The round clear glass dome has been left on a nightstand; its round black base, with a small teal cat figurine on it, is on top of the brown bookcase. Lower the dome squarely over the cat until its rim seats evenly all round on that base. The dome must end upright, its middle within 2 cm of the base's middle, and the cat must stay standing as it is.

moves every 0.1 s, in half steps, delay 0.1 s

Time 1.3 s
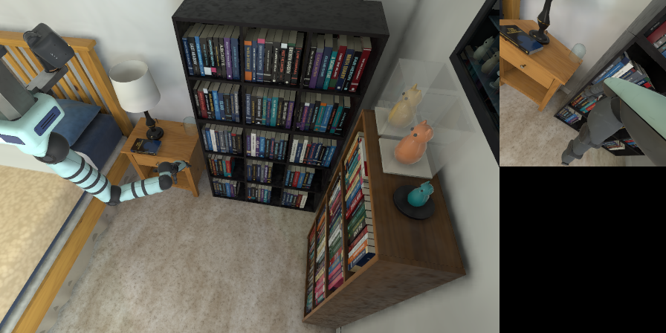C554 R394827472500600500518500598096t515488623i526605624m505606625r484606622l460602603e335780409

hold
Rt500499500i500502499
Rt500492497i501510495m500506497r500503499l500501500
Rt500483491i502517490m500513492r499511494l499506496
Rt500479487i503523484m500521485r498520487l498511492
Rt500481487i502521483m500521484r498521484l496518485
Rt500489491r499513489l496518483
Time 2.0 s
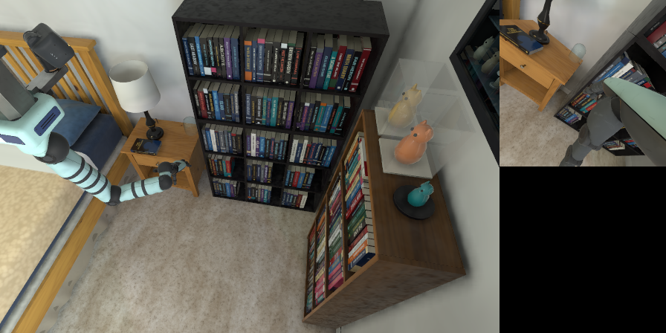C554 R394827472500600500518500598096t515470613i528623615m505622615r482620613l459608599e335780409

Ri501506492m500508493r499506494
Rm500503497r499505495l499505494
Ri500501499l499503495
B504496500
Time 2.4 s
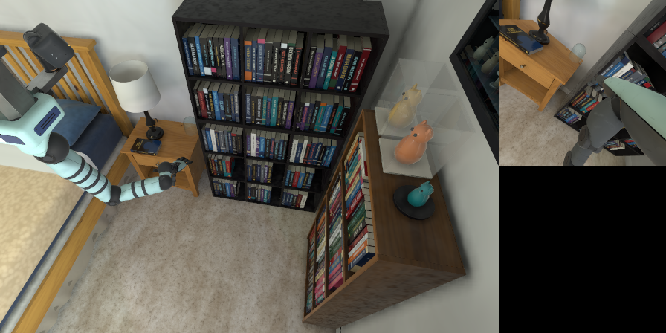C554 R394827472500600500518500598096t515463608i529632604m505633605r481631603l456623585e335780409

B513487500
Rl500501500 B523476500
Rl500499502 B531468500
Rl500499501 B535465500
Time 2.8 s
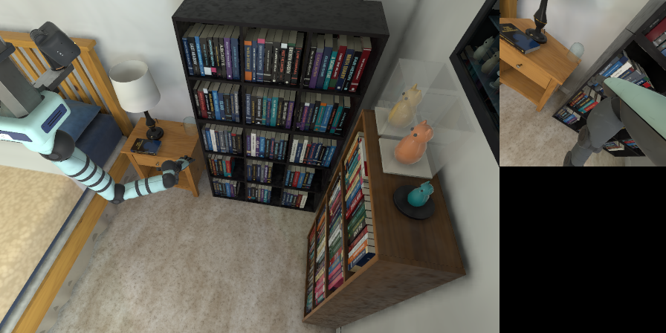C554 R402827478500600500518500598096t515463608i529632605m505634605r481633602l455625581e346780416

Rl500501500 B532467500
B524475501
Rl500501500 B513487501
hold
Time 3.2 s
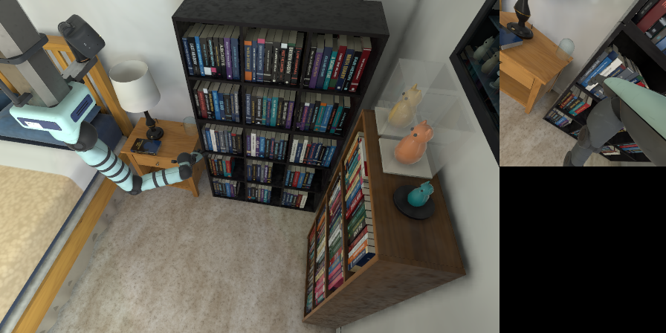C554 R418827488500600500518500598096t515463608i529632605m505634605r481633602l455625581e359780425

Rl500500501
hold
hold
Rl500501499
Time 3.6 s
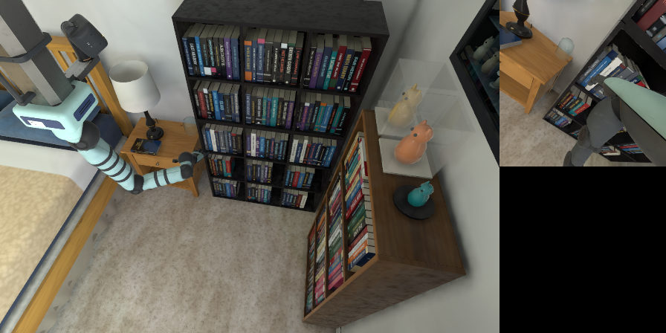C554 R417827488500600500518500598096t515463608i529632605m505634605r481633602l455625582e358780424

hold
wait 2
R500506500
R500514500e500514500
R500522500e503526501
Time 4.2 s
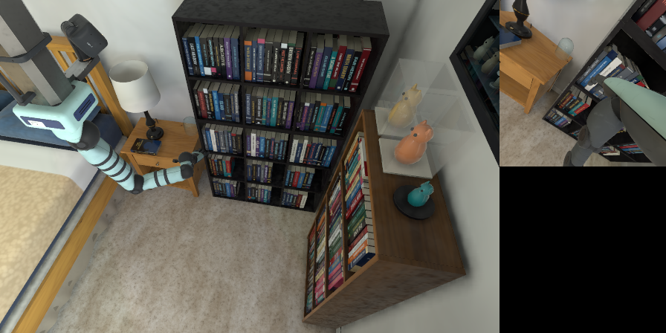C554 R417828488500600500518500598096t515463608i529632605m505634605r481633602l455625581e358781424

R500530500e503534501
R500538500e500538500
R500548500e497542499
R500554500e495542499
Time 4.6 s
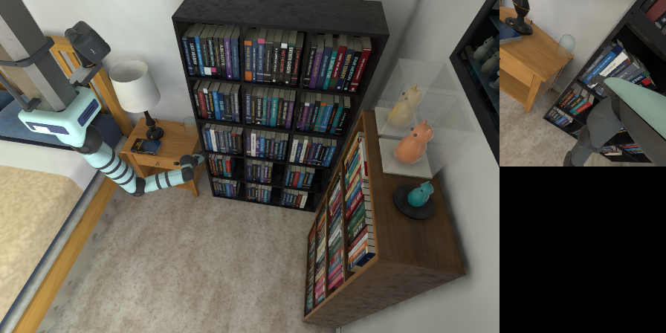C554 R417836488500600500518500598096t515463608i529632605m505634605r481633602l455625581e358790424

R500546500e495542499
R498540501e500540500
R500538500e500540500
R500540500e500540500
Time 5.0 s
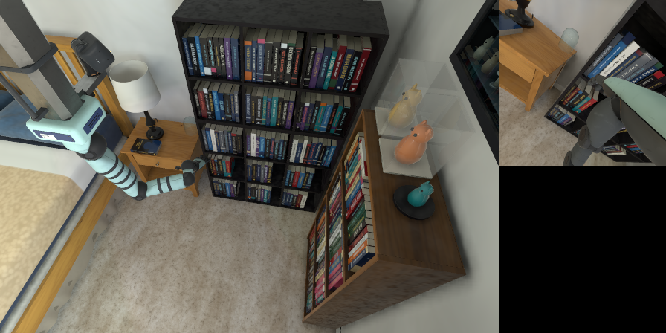C554 R417846488500600500518500598096t515463608i529632605m505634605r481633602l455625581e358799424

R500538500e500540500
R500540500e500540500
R500540500e500540500
R500542500e500540500
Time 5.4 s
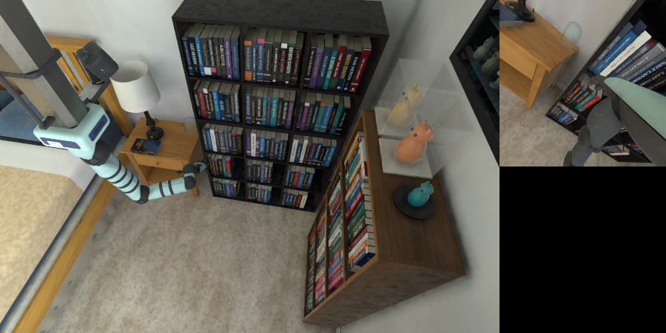C554 R417855488500600500518500598096t515463608i529632605m505634605r481633602l455625581e358808424

R500540500e500540500
R500540500e500540500
R500538500e500540500
R500538500e500540500
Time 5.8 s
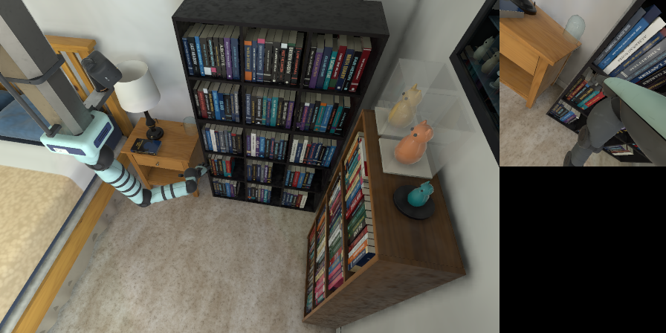C554 R417864488500600500518500598096t515463608i529632605m505634605r481633602l455625581e358817424

R500540500e500540500
R500540500e500540500
R500540500e500540500
R500540500e500540500
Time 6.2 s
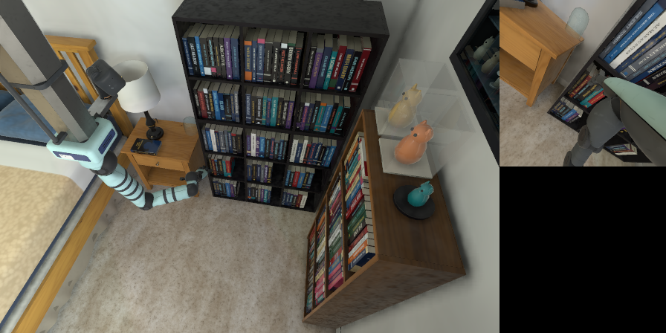C554 R417873488500600500518500598096t515463608i529632605m505634605r481633602l455625581e358826424

R500538500e500540500
R500538500e500540500
R500538500e500540500
R500540500e500540500
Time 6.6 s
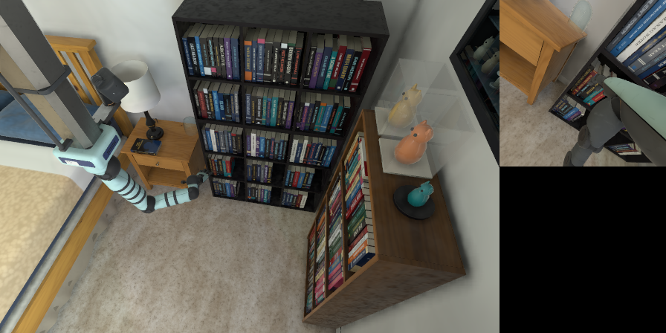C554 R417882488500600500518500598096t515463608i529632605m505634605r481633602l455625581e358834424

R500540500e500540500
R500538500e500540500
R500532500e504540500
R500522500e505534501
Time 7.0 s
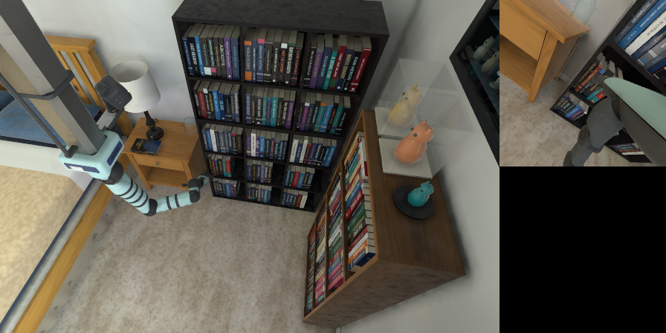C554 R417890488500600500518500598096t515463608i529632605m505634605r481633602l455625581e358843424

R502512499e504520500
hold
R500502500
hold
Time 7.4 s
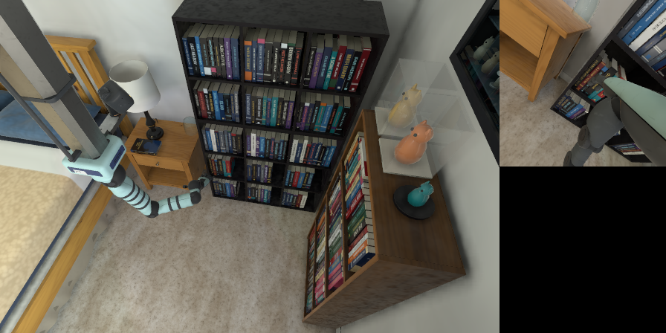C554 R417892488500600500518500598096t515463608i529632605m505634605r481633602l455625581e359846424

hold
hold
R486496520504504502500
R469490542509506507500
R451486559512508509500
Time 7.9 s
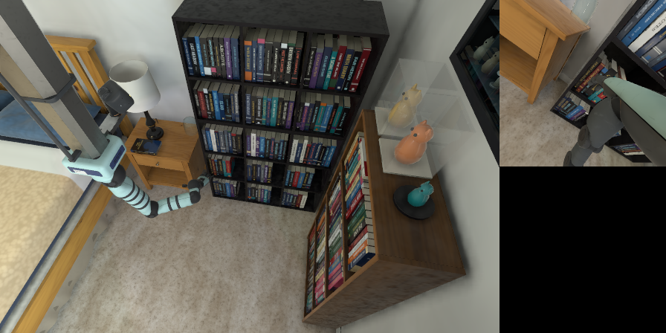C554 R414891492498600503520498598096t515463608i529632605m505634605r481633602l455625581e357846425

R442480567515512510500
R435476566517512513500
R430474567518512515500
R430472562518512515500
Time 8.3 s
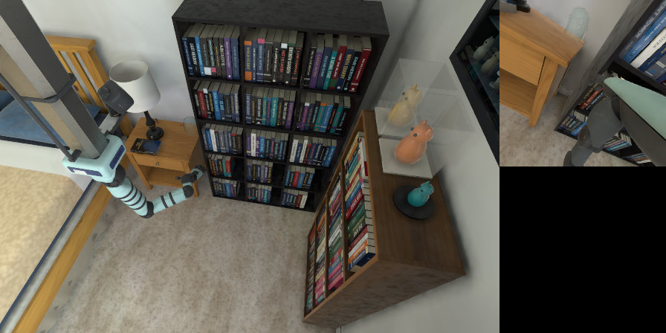C554 R400886508489598515530489595096t515463608i529632605m505634605r481633602l455625581e349847424

R425468558519512517500
R425466554520514518500
R426464551521514520500
R424460547520512523500
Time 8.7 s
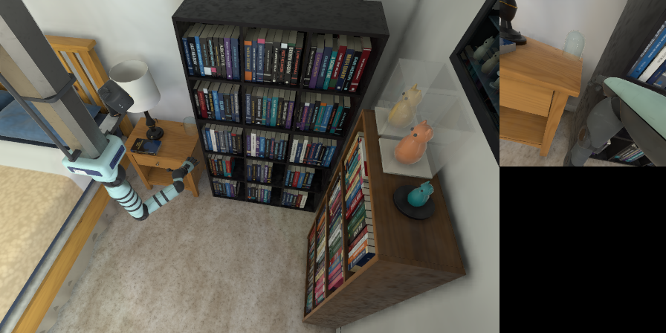C554 R383878521478593531541481589096t515463608i529632605m505634605r481633602l455625581e341847419

R427458545521512524500
R436462545521514527500
R444464542521514527500
R459470545519514528500
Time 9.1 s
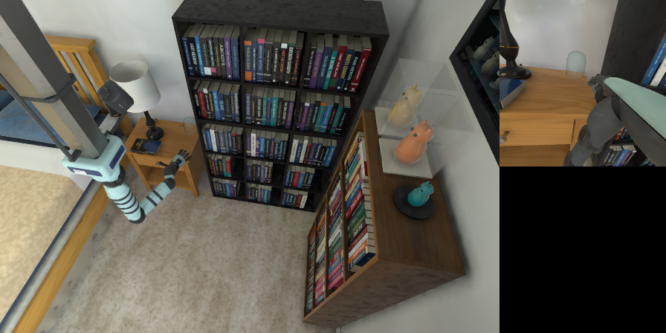C554 R368869532465581547554477581096t515463608i529632605m505634605r481633602l455625581e338847415

R473476549518514527500
R490480557518516527500
R503488563516518528500
R516494570516518528500
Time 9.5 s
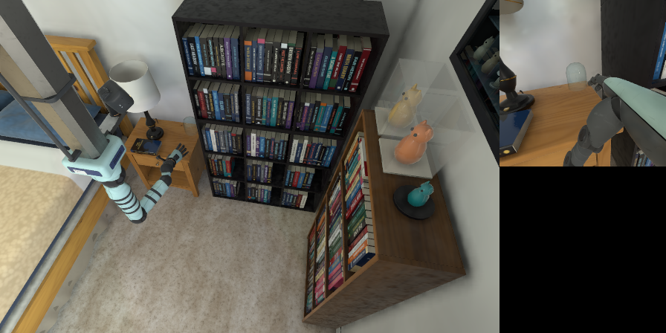C554 R364864544455566561568481571096t515463608i529632605m505634605r481633602l455625581e341847418

R527498577515520526500
R537500583514522524500
R544502586514522524500
R549502587513522522500
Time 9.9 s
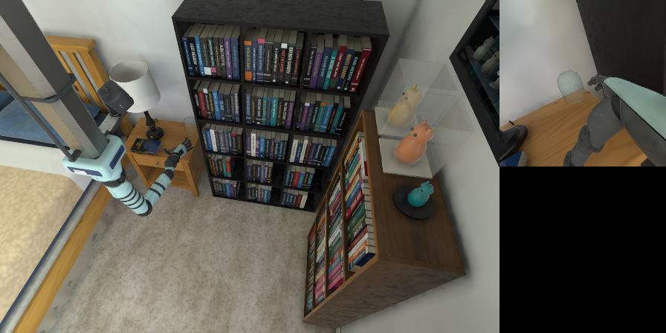C554 R372863563454549574581488557096t515463608i529632605m505634605r481633602l455625581e347847431

R552500588512524521500
R553498585512524521500
R551496579513524518500
R543496565510522513500
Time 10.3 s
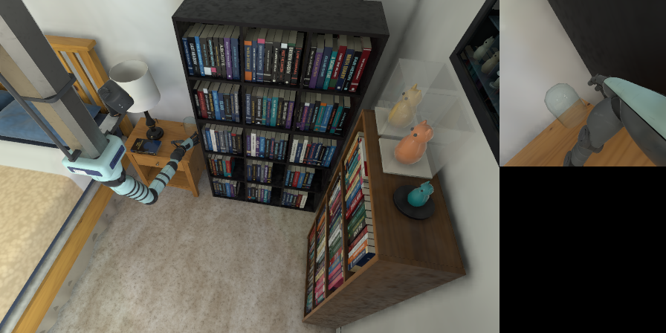C554 R383862582462534586591497541096t515463608i529632605m505634605r481633602l455625581e352843448

R534496550508516509500
R518496527503510505500
R507498508501504502500
hold
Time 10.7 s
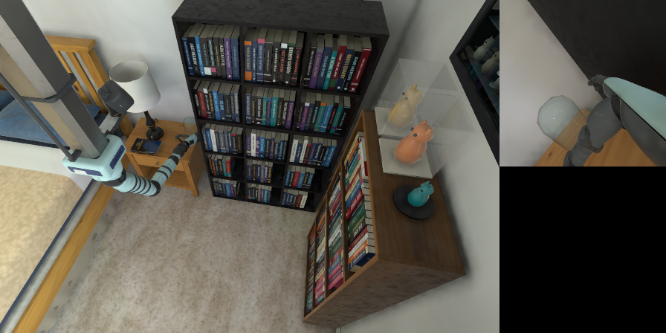C554 R388861589467529590594500534096t515463608i529632605m505634605r481633602l455625581e354840455

hold
R498502520t500500499i500498502m500498502r500498502l500498503
R497506541500498500500t500503501i499495505m500494505r501495505l501495506
R496508556500496500500t500507504i499491508m500491508r501491508
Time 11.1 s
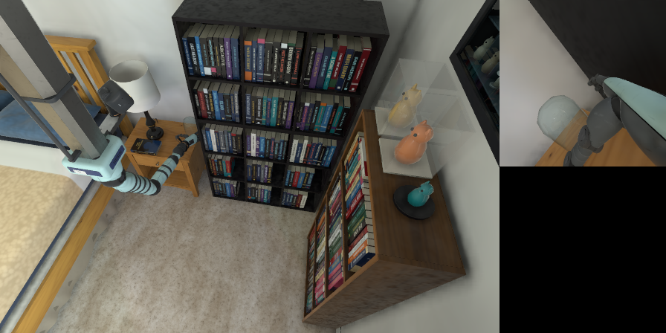C554 R388862593467529590594500535096t515464607i529630606m505632607r481632603l455623584e355838460

R497508558499496498500t500505504i499494505m500495505r501495505l501496505
R497510550497496499500t500504505i499494504m500495504r501495504l501498503
R497508541t500503503i500498501m500499500r500496503l501496504
R498506536500498500500t500510505i500494503m500496501
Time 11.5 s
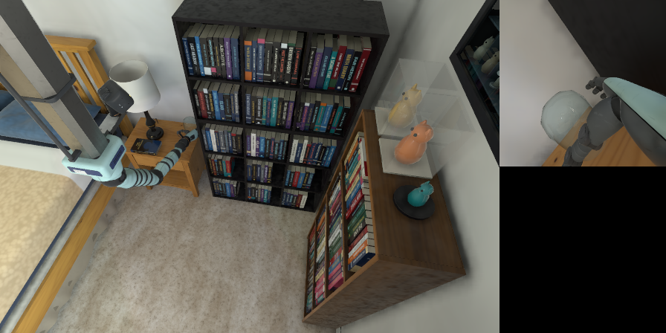C554 R387864605464529589593500537096t515470613i528623613m505625613r482624610l457619590e357830472

R497504530t500500501i500499501m500498502
R497502518t500505503i500499501m500498501
R499502505t500510505i500497502m500497501
Rt500497499i500501500m500500501l500501500
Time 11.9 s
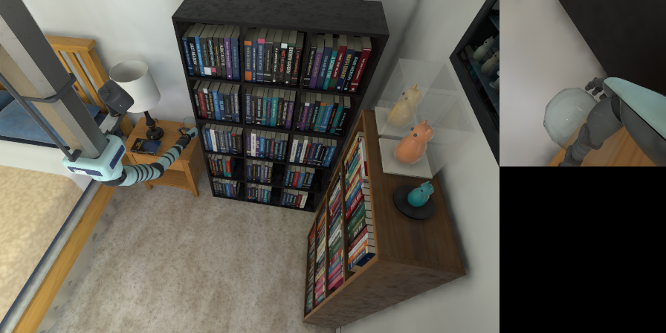C554 R386865609464529588592500538096t515476617i528620614m505622614r482622611l457616591e358826478

Rt500499499i501500500
Rt500491496i500503499l500500501
R499500494
R499500487500498500500i500501500
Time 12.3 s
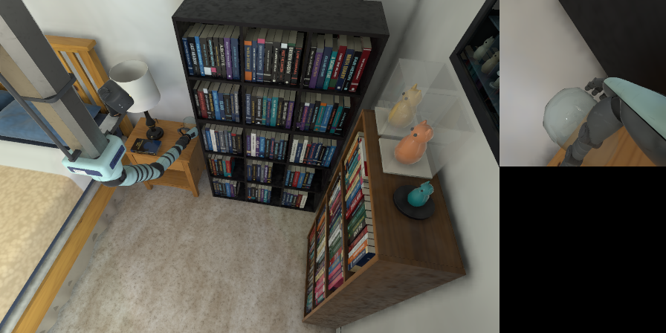C554 R386864609464529588592500538096t515472615i528622614m505623615r482622611l457617592e358827477

hold
R500500496
hold
hold
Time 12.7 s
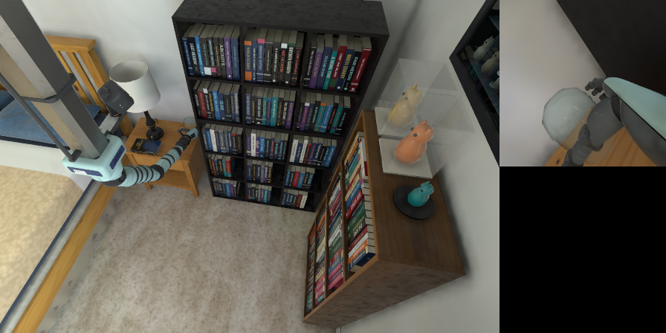C554 R386865607463529588592500539096t515471615i528622614m505623615r482622611l457617592e358828475

R500500507
R501500513
hold
R499500503
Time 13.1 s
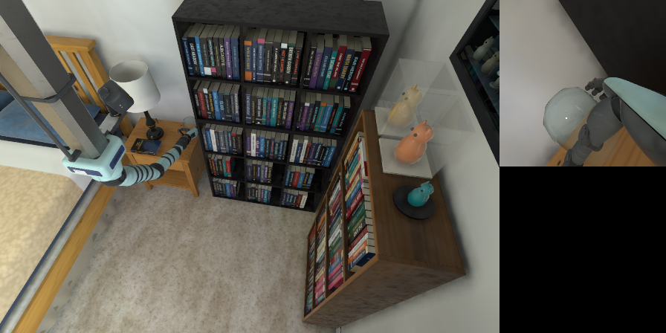C554 R386864609463529588592500539096t515471615i528622614m505623615r482622611l457617592e359826477

hold
hold
Rt500502501i500497502m500497502r500499501l500498502
Rt500506503i499494505m500494504r500496504l501496504
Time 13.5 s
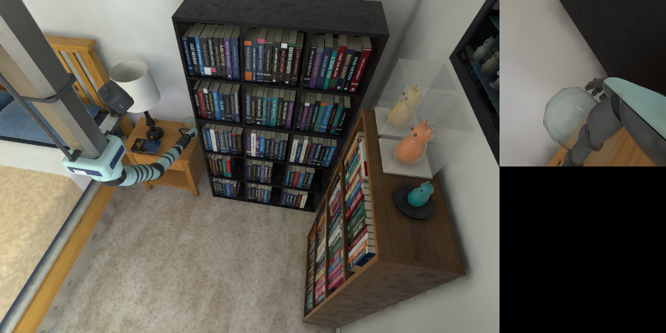C554 R386865609463529588592500539096t515471615i528621614m505622616r482622611l457616592e359826477

Ri499494504r500495504l501495504
Ri499493504m500494503r501495504l501495504
Rt500501500i499492504m500495503r501494504l501495503
Rm500495503r501494504l501496503
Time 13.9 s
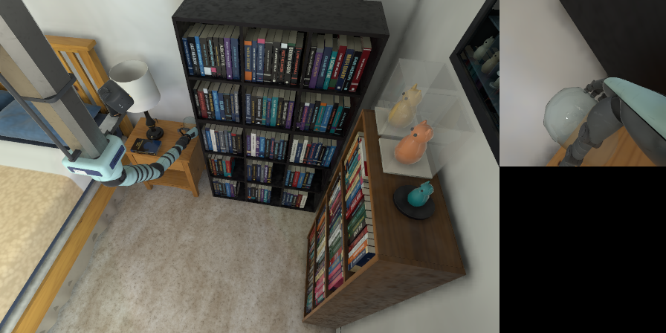C554 R386865609463529588592500539096t515477618i527613620m505615620r483616616l458610597e359826477

Rt500500499m500496503r501494503l501496503
Rt500502500i500496503m500496503r501494503l501496503
Rt500504502m500495503r501494503l501496503
Rt500505503i499495503m500495503l501496503
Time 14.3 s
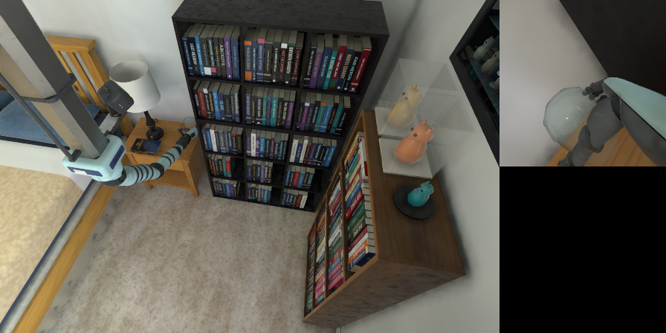C554 R386865609463529588592500539096t515479618i526609623m505610624r484608621l460605601e359826477

Rt500504503i500498501m500494502r500495501l501496503
Rt500506503m500494501r500495500l501496502
Rt500506503m500495500r500495500l501496502
Rt500507503m500496500r500495500
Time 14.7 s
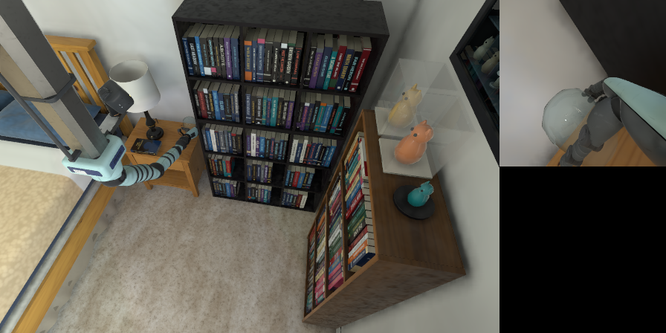C554 R386865609463529588592500539096t515485622i526608624m505603626r484602622l461600604e359826477

Rt500505502m500496500r500495500l500501500
Rt500505502m500496500r500495500
Rt500502501i500497501m500501500r500499500l500500501
Rt500514503i499492502m500498500r500498500l501496502
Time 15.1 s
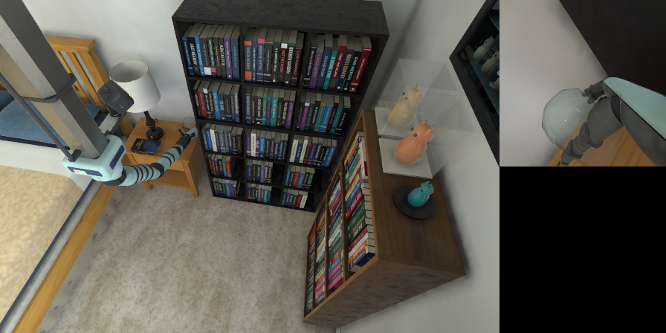C554 R386865609463529588592500539096t515488623i526607624m505601625r485599621l461601604e359826477

Rt500526505i499486504m500494501r500496501
Rt500536504i499484504m500491500r500494501
Rm500490500
Rt500535503i499482504m500487500l500499500
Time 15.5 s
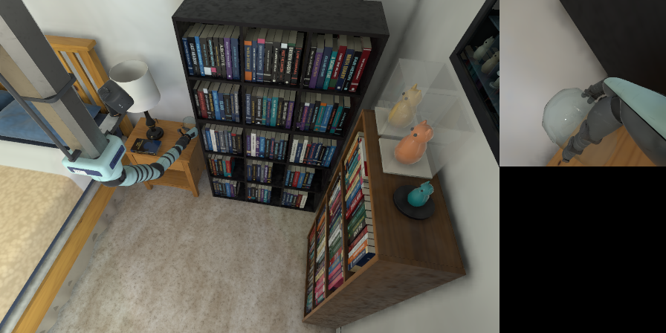C554 R386865609463529588592500539096t515491624i526604625m505601625r485599622l462595607e359826477

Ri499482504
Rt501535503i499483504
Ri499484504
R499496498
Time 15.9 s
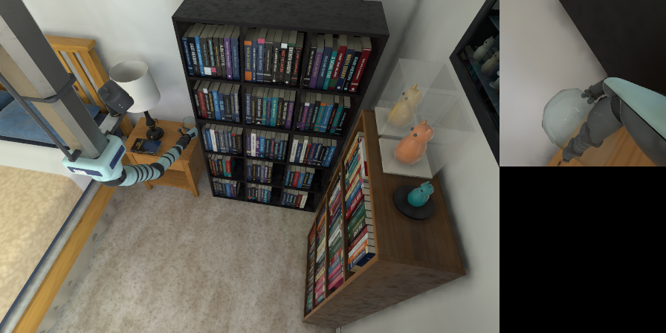C554 R386865609463529588592500539096t515491624i526604625m505600626r485599622l463591608e359826477

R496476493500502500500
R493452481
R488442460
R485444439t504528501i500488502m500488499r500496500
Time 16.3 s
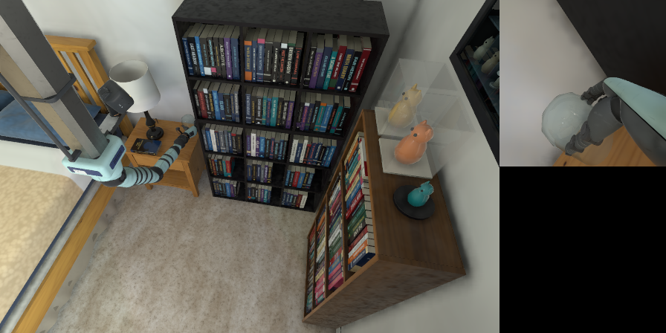C554 R385856604464529588593500538084t513499626i525598627m505597626r485596622l463591608e356832469

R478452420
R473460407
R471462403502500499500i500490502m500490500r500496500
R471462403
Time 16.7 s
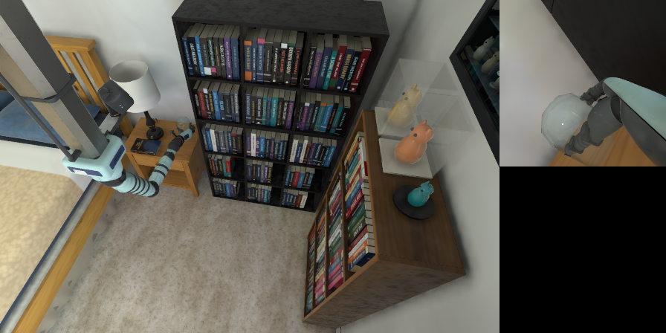C554 R379847585464530588593500537084t514497626i525597627m505596625r485594622l463591608e350842449

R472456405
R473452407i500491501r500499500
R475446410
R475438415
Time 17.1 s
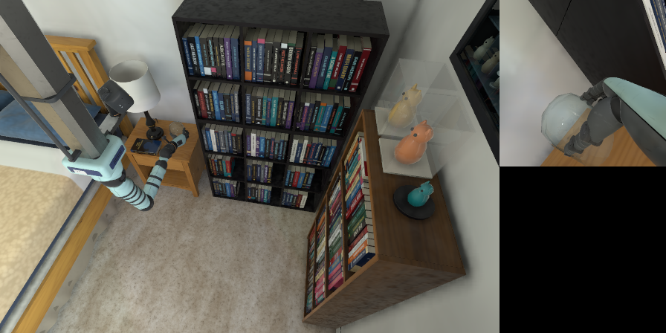C554 R373837563464530588593500537084t515497626i525597627m505596625r485595621l463591608e345847431

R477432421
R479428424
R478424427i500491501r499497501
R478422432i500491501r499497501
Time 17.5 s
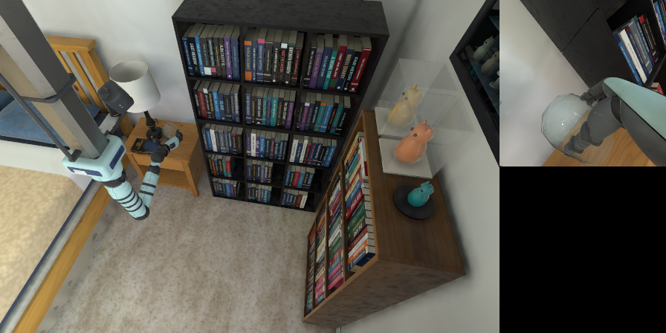C554 R368821546464530589593500537084t515497626i525597627m505596625r485595622l463591608e342847419

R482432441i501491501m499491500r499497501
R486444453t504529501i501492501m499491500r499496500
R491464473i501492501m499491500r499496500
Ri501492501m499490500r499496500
